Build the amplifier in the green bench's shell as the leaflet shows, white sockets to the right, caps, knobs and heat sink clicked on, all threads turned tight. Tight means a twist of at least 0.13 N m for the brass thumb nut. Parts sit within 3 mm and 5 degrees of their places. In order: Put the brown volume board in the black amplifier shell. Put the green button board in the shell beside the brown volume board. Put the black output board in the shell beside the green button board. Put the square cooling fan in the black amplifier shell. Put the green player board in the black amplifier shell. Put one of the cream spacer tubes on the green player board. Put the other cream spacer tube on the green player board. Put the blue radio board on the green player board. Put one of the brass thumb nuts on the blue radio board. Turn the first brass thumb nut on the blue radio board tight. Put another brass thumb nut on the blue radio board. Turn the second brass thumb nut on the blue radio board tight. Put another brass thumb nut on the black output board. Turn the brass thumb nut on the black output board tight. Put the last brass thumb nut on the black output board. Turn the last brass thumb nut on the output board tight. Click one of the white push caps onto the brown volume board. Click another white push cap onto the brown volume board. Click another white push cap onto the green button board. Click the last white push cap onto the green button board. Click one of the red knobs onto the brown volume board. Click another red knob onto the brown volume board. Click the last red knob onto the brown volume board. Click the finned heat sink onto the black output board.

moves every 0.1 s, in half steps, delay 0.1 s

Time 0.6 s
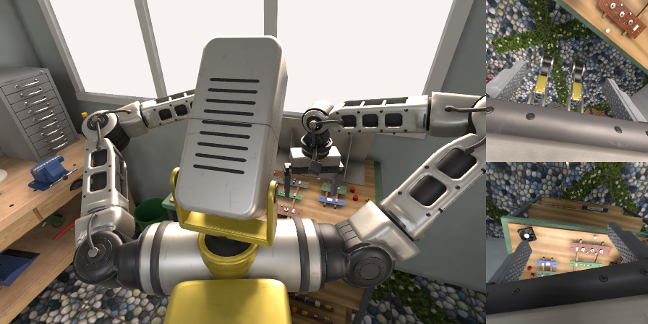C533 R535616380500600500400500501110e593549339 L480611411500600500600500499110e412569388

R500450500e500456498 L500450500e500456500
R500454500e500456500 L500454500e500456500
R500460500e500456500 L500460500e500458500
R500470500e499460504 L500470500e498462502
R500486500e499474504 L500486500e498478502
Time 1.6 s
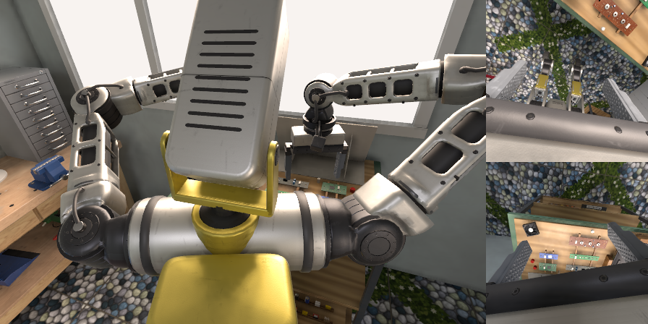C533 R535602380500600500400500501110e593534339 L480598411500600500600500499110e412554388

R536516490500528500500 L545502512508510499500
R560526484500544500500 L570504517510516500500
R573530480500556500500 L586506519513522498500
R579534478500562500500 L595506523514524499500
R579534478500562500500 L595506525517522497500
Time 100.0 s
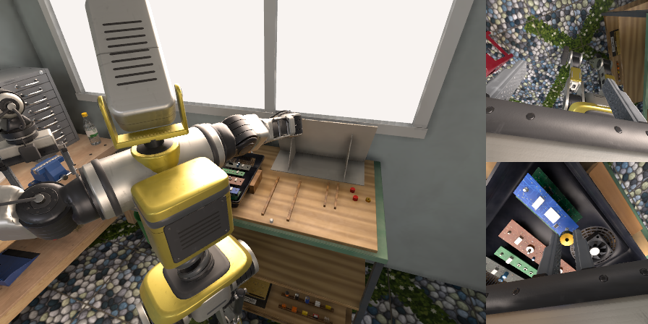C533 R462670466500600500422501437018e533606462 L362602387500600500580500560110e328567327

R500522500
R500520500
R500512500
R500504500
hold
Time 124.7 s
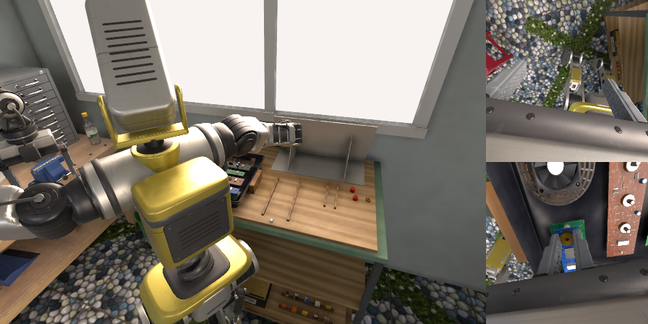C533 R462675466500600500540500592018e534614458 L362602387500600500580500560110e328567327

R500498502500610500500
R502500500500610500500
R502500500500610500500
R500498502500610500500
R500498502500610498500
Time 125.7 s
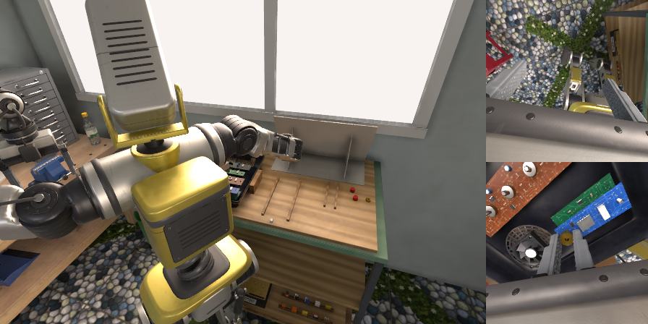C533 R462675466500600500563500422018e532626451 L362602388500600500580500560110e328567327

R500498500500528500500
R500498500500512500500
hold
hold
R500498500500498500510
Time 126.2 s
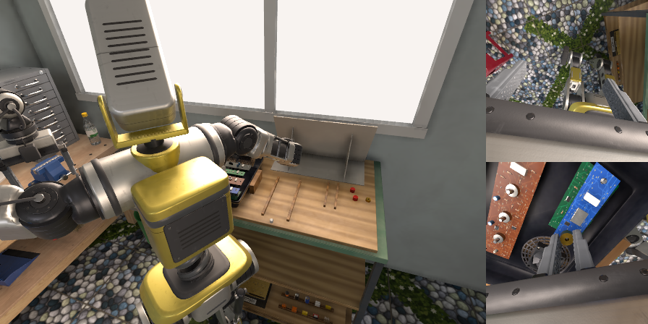C533 R462675466500600500538500407018e532628449 L362602388500600500580500560110e328567327

R500498500500498500509
hold
hold
hold
R500500498500492500500
R500500498500480500500
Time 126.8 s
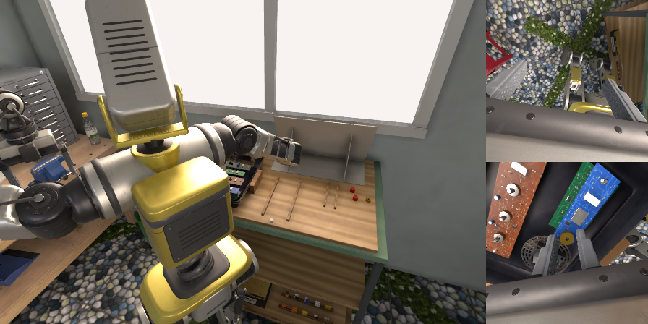C533 R462675466500600500539500408027e532628449 L362602387500600500580500560110e328567327

R500500500500444500500
R500500500500410500500
R500500500500394500500
R500500500500390500500
R500500500500390500500
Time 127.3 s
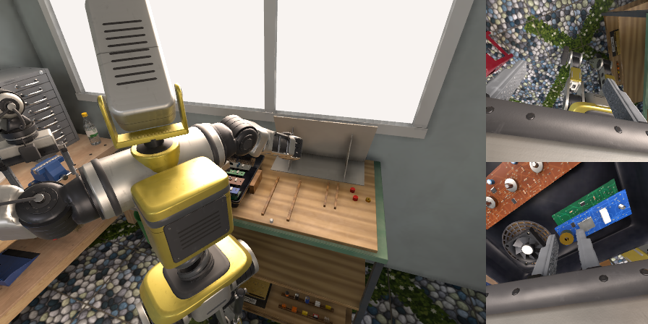C533 R462675466500600500584500446027e533623453 L362602387500600500580500560110e328567327

R500500500500390500500
R500500500500390500500
R500500500500390502500
R500500500500392502500
R500500500500392500500
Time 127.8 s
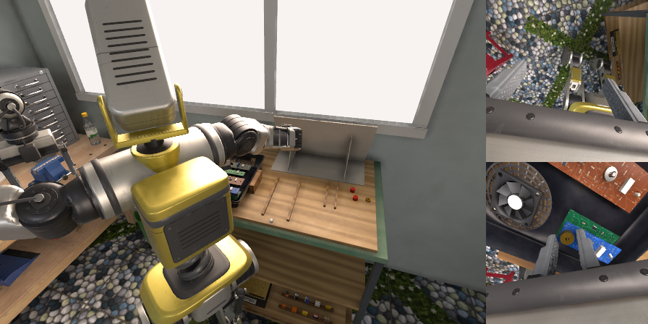C533 R462675466500600500590500544027e534617457 L362602387500600500580500560110e328567327

R500500500500390500500
R500500500500390500500
R500500500500390500500
R500500500500390500500
R500500500500390500500
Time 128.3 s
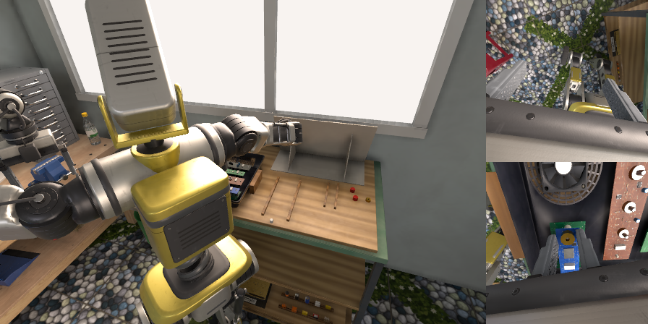C533 R462675466500600500510500600027e533613459 L362602387500600500580500560110e328567327

R500500500500390500500
R500500500500390502500
R500500500500390502500
R500500500500390500500
R500500500500390500500
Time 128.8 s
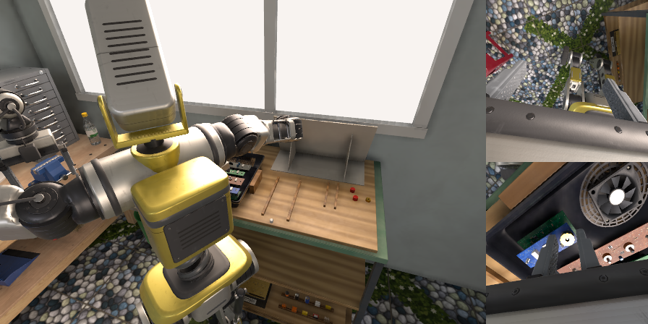C533 R462675466500600500420500560027e534610461 L362602387500600500580500560110e328567327

R500500500500392500500
R500500500500392500500
R500500500500390500500
R500500500500390500500
R500498502502390500500
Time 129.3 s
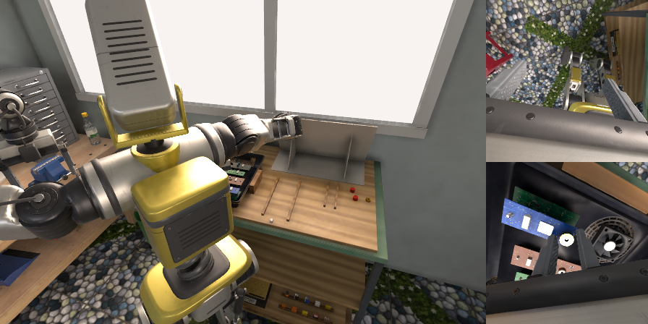C533 R462675466500600499407500463027e533608462 L362602387500600500580500560110e328567327

R500500500502396500500
R500500500500424500500
R500500500500456500486
R500500500500480500500
hold
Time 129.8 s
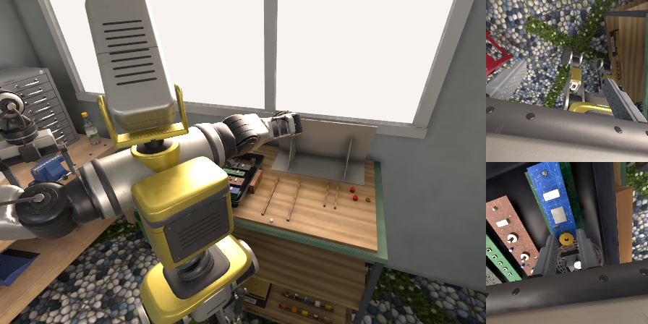C533 R462675466500600500460500408025e533607462 L362602387500600500580500560110e328567327

hold
R500500500500502500500
R500500500500508500494
R500500500500522500500
R500500500500558500500
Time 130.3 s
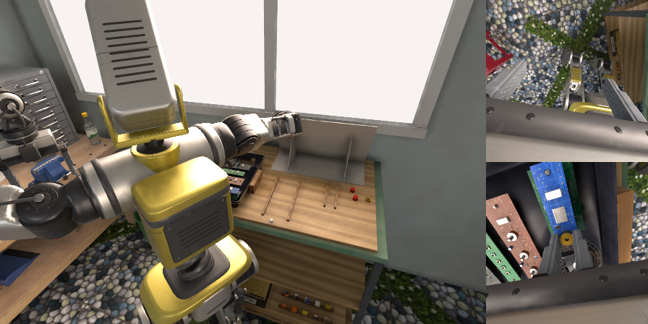C533 R462675466500600500458500409018e533607462 L362602387500600500580500560110e328567327

R500500500500592500500
R500500500500608500500
R500500500498612500500
R500500500498612500500
R500500500500612500500
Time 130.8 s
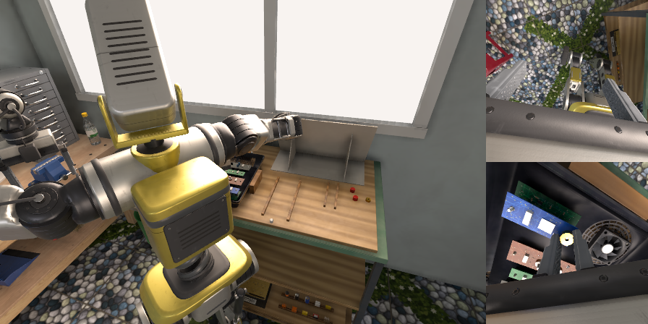C533 R462675466500600500403500475018e533608462 L362602387500600500580500560110e328567327

R500500500500614500500
R500500500500614500500
R500500500500612500500
R500500500500612500500
R500500500500612500500
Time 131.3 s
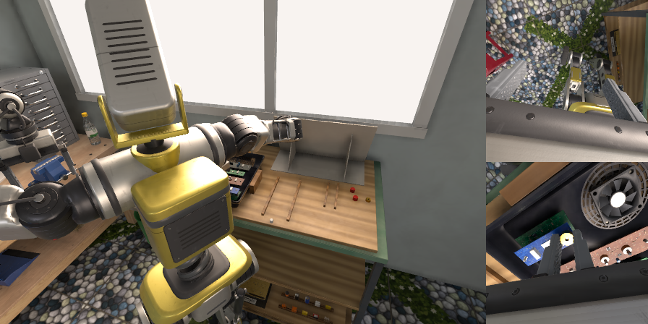C533 R462675466500600500430500571018e533610460 L362602387500600500580500560110e328567327

R500500500500612500500
R500500500500612500500
R500500500500612500500
R500500500500612500500
R500500500500612500500
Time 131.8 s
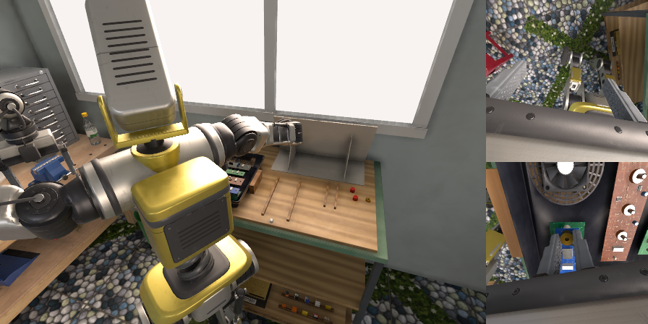C533 R462675466500600500526500596018e534613459 L362602387500600500580500560110e328567327

R500498500500614500500
R500498500500614500500
R500498500500612500500
R500498500500612500500
R500498500500614500500
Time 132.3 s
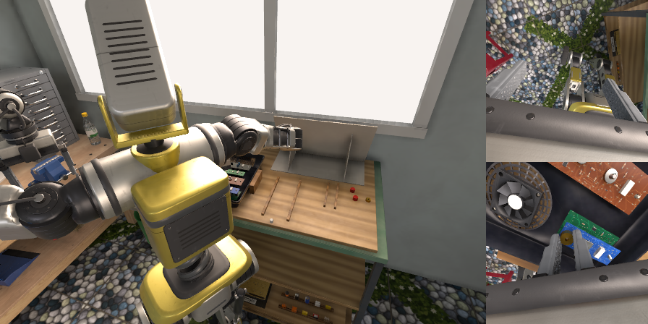C533 R462675466500600500597500526018e534617456 L362602388500600500580500560110e328567327

R500498500500608500500
R500500500500580500500
R500500500500546500500
R500500500500520500500
hold
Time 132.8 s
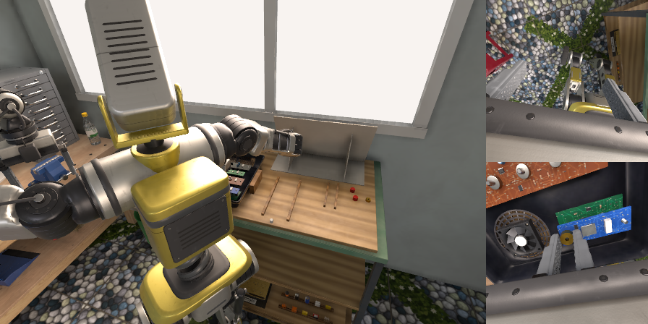C533 R462675466500600500590500457018e533622454 L362602387500600500580500560110e328567327

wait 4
R500502498
hold
hold
R500502498500516500500
R500502498500534500500
R500502500500540500500
R500502500498538500500
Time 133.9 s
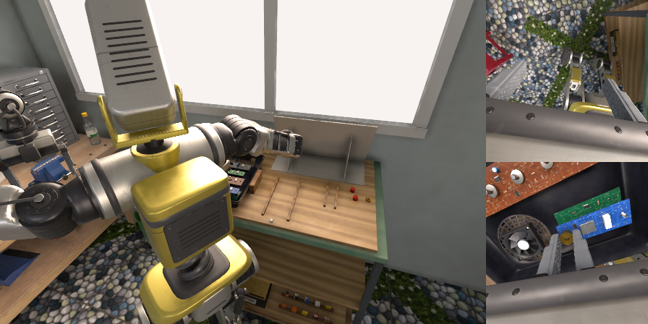C533 R462675466500600500584500446018e533623453 L362602387500600500580500560110e328567327

R500502500500526500500
hold
hold
R502502500498518500500
R502502500498534500500
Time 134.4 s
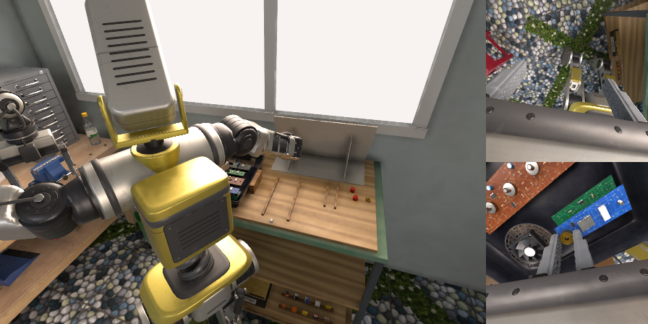C533 R462675466500600500573500432018e533624452 L362602387500600500580500560110e328567327

R500502500500540500500
R500502500500538500500
R500502500500526500504
hold
hold
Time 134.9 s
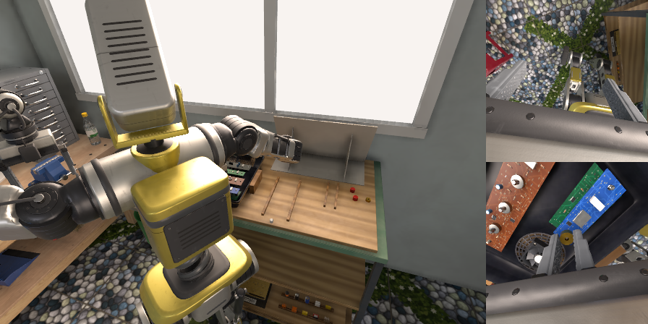C533 R462675466500600500550500413019e532626450 L362602387500600500580500560110e328567327

hold
hold
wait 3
R500502500500500500510
R500502500500500500508
R500500500
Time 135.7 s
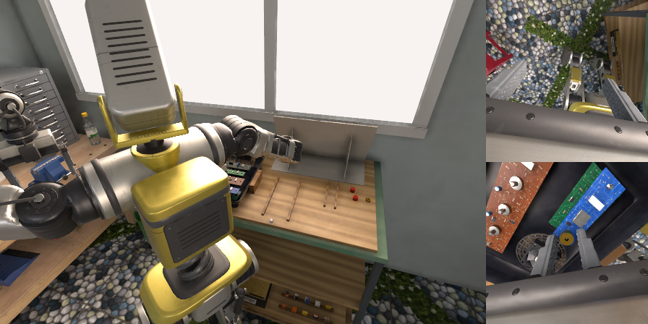C533 R462675466500600500549500413029e532626450 L362602387500600500580500560110e328567327

hold
R502488502500498500500
R503468505500494500500
R513460517500482502505
R531470534498462502500
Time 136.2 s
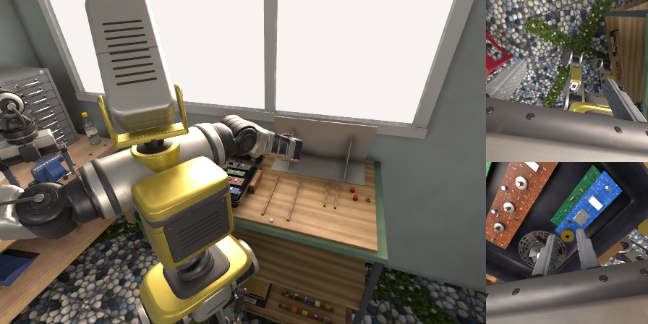C533 R463671467500600500552500415027e533625451 L362602387500600500580500560110e328567327

R544484548498444502500
R551494558497436504500
R552498560495434503500
R552500560495432503500
R552500560496432501500
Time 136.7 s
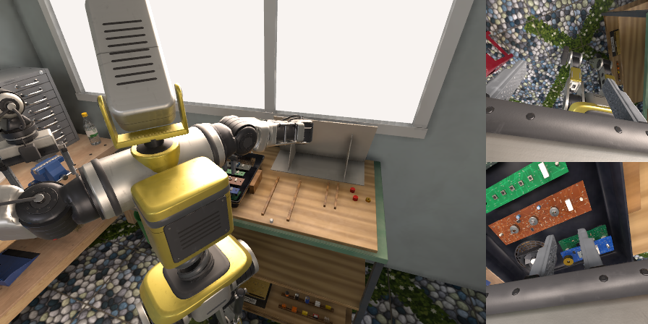C533 R475668481498600496589500454032e541608454 L362602387500600500580500560110e328567327

R552500560496432501500
R552498562496432501500
R551500566498432500500
R549500570498430500500
R546502573496430499500
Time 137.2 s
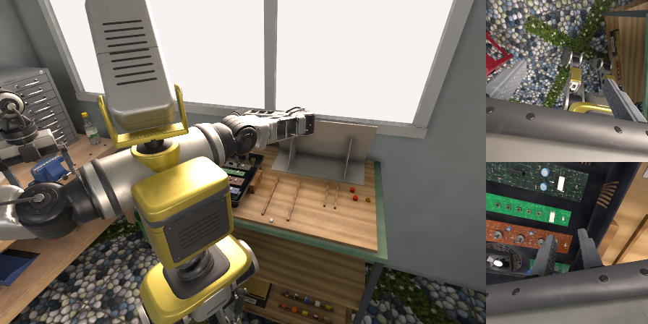C533 R489668498501600492599500515032e542602455 L362602387500600500580500560110e328567327

R543500579496432497500
R538500582497432495500
R536500586497430495500
R535502589497430495500
R535508589499432496500
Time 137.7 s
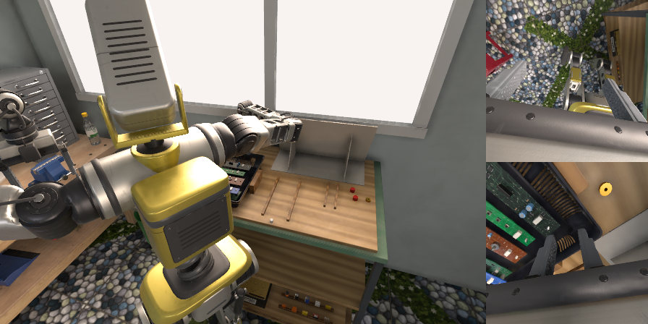C533 R500668520509599490570501571032e533610461 L362602387500600500580500560110e328567327

R532518585501436496500
R525528565501452496500
R512536533501476496500
R502532511
R500518502
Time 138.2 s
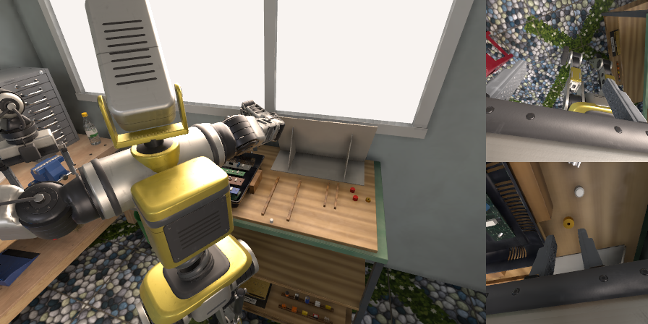C533 R507674535515599493537501593032e518612470 L362602388500600500580500560110e328567327

hold
hold
hold
R502514500
R506528503502500500500
R506536501
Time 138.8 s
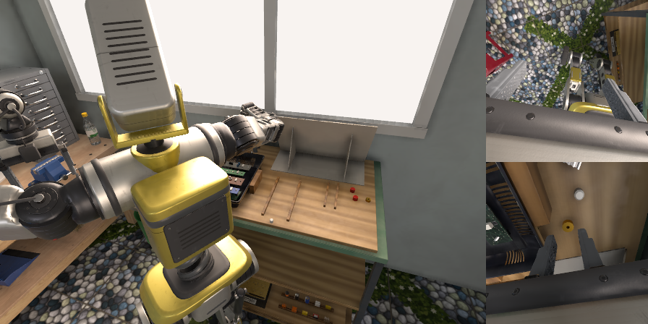C533 R507677536515599494537500593032e517613470 L362602387500600500580500560110e328567327

R506534501
R504532499
R504526499
R502516498
hold
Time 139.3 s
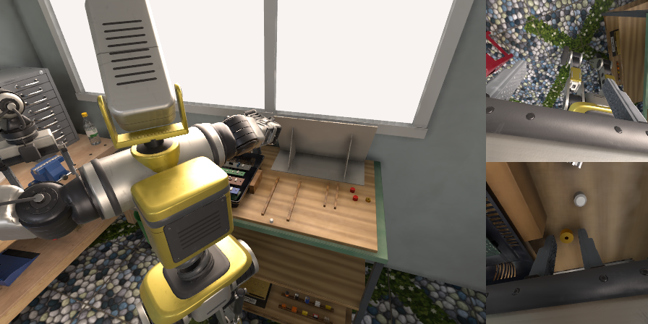C533 R508685536515599495537500593032e515616469 L362602387500600500580500560110e328567327

hold
hold
R500500500500498500481
hold
hold
hold
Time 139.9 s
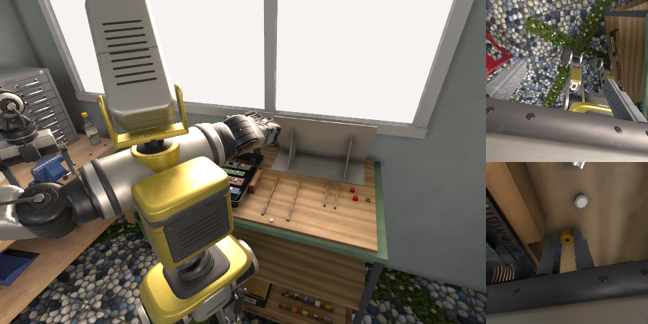C533 R508686536515599495536499593018e514616469 L362602387500600500580500560110e328567327

R500486500
R500464500500500502494
R500442498500502502500
R499430494
R490434476498504500500
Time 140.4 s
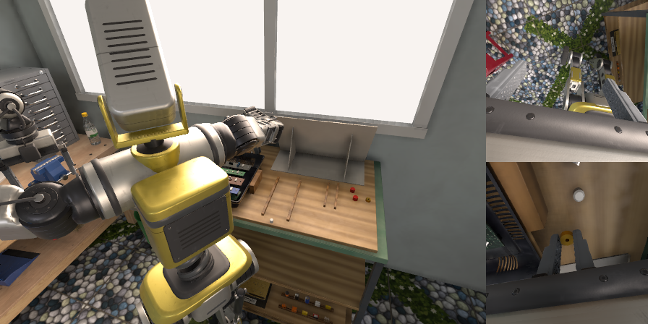C533 R508679535514599495536500593018e518614469 L362602387500600500580500560110e328567327

R479448446498510500500e551490477
R472468420500514500500
R466484405500514500500
R464492396498512502500
R464494394498512502500
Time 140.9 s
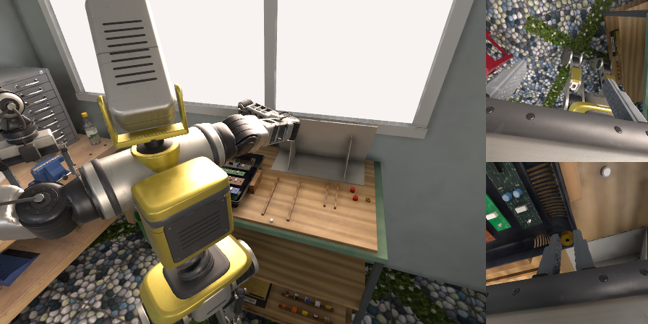C533 R502667520514599495544499590018e533609462 L362602387500600500580500560110e328567327

R464492394498510502500
R464492394498510502500
R464490394498510502500
R464490394498508502500
R464490396498508502500
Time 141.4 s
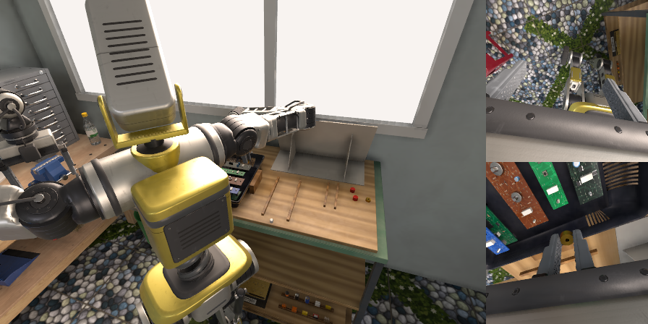C533 R493665492513599493552499586018e543594456 L362602387500600500580500560110e328567327

R464492396498508502500
R466496396498508502500
R467504401498508500500
R473516424500506500500
R485532459500504502500
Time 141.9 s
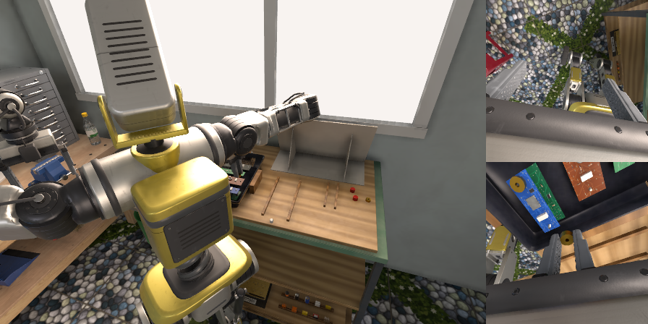C533 R483663464513599491557500582018e545590455 L362602387500600500580500560110e328567327

R495532485
R498518498
hold
hold
R500504502
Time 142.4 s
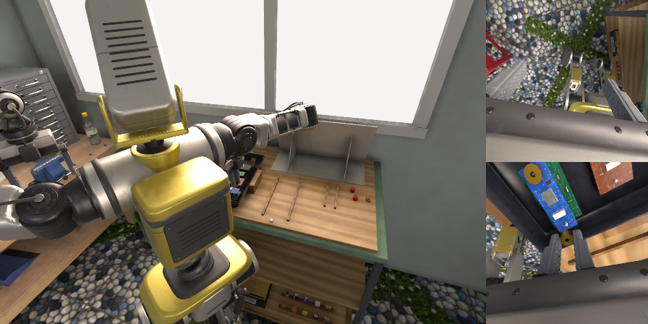C533 R481669459512599491559500581018e544596455 L362602387500600500580500560110e328567327

R497508504
R497516504
R500520502
R500522500
R500522498
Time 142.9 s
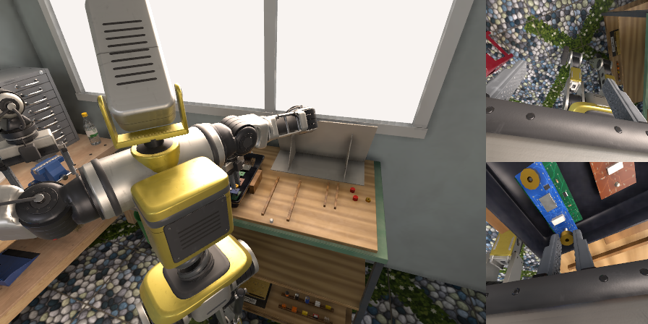C533 R481672459512599491559500581018e544599455 L362602387500600500580500560110e328567327

R500514500
hold
hold
R500500500500500498510
R500500500500500498509
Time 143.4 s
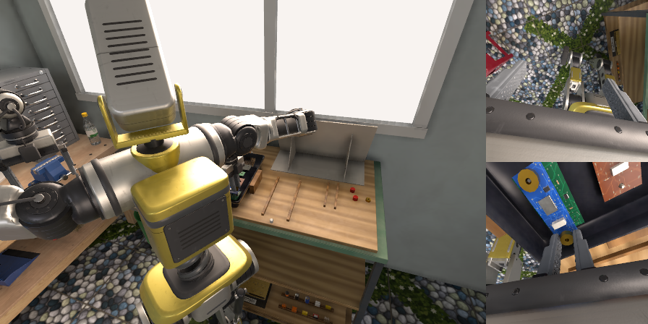C533 R481675459512599491559500581018e543601454 L362602387500600500580500560110e328567327

R500500500500500500500
hold
R500500502500486500500
R500500502502462502500
R500500500501436504500
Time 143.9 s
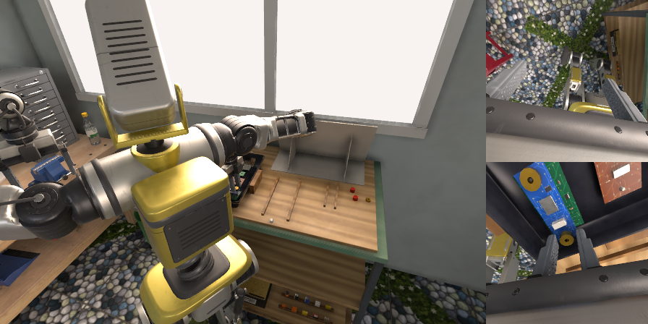C533 R481675459513599492552500585027e543602454 L362602387500600500580500560110e328567327

R500500498501412504500
R500500500501396504500
R500500500499390504500
R500500500499388506500
R500500500497388506500
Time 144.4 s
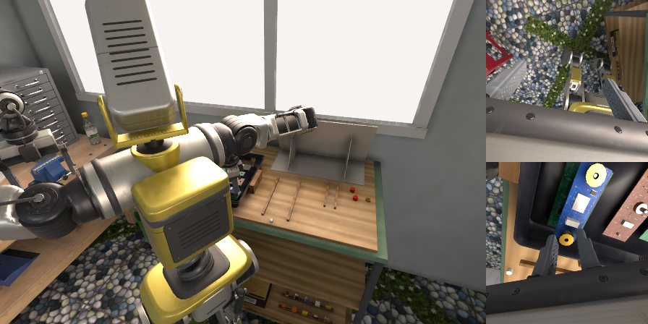C533 R481675459510599503467500595027e544599455 L362602387500600500580500560110e328567327

R500500500497388504500
R498500500495388503500
R500500500495388503500
R500500500496388501500
R500500500496388499500
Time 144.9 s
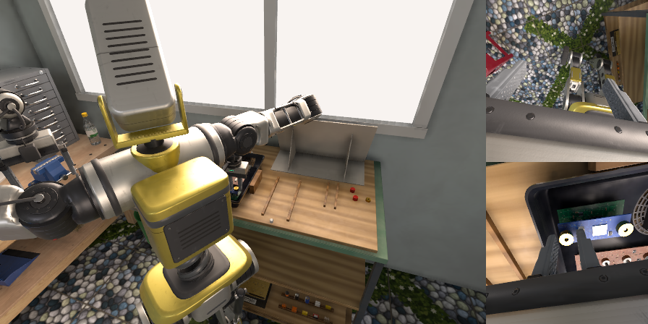C533 R481675459501600506402500519027e545589455 L362602387500600500580500560110e328567327

R500500500494388499500
R500500500494390499500
R500500502496392497500
R500500502498406498500
R500500500498430498500
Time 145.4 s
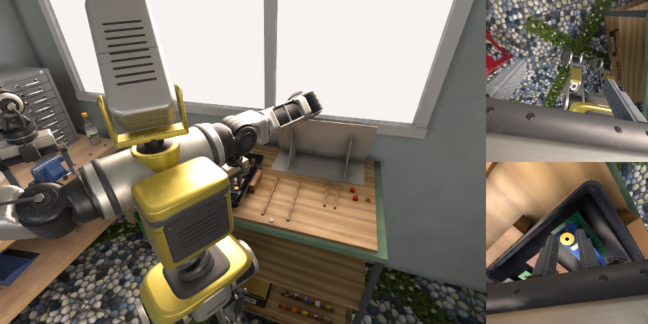C533 R481675459499600501432500427027e545586455 L362602387500600500580500560110e328567327

R500500500498456498486
R500500500498480498500
hold
hold
R502500500502504500494
